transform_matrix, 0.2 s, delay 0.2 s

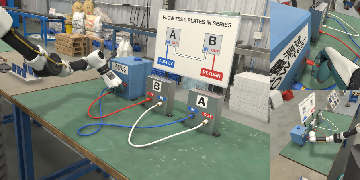R 557 -528 863, 45 -10 -89, -54 -82 -18, 0, tips 17 34 107, 19 53 109, 7 45 62, -10 43 56, -22 42 51. Base. Camera -757 -823 1347, 93 15 -33, 18 -98 7
matrix: 0.715 -0.538 0.448 0.557 -0.556 -0.825 -0.102 -0.528 0.424 -0.176 -0.888 0.863; gripper: 0.000; thumb: 0.017 0.034 0.107; index: 0.019 0.053 0.109; middle: 0.007 0.045 0.062; ring: -0.010 0.043 0.056; little: -0.022 0.042 0.051
base: 0.000 0.000 0.000

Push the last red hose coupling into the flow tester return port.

matrix: 0.715 -0.533 0.452 0.565 -0.552 -0.828 -0.103 -0.530 0.429 -0.176 -0.886 0.869; thumb: 0.019 0.047 0.100; index: 0.022 0.039 0.100; middle: 0.007 0.045 0.063; ring: -0.011 0.042 0.056
